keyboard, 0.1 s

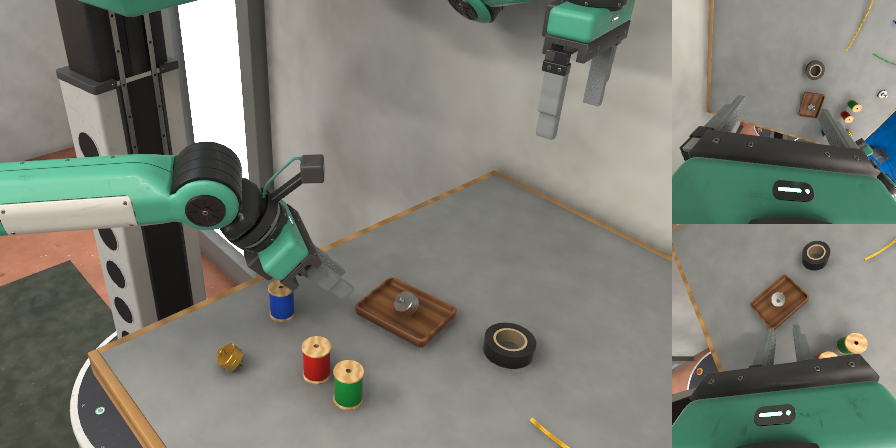R 3 503 647, 65 74 19, 29 -1 -96, 26. L 267 307 707, 0 100 0, -66 0 -76, 110. Camera 588, 0 55 84, 100 0 0

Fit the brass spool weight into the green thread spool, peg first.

R> a21 s9 e1
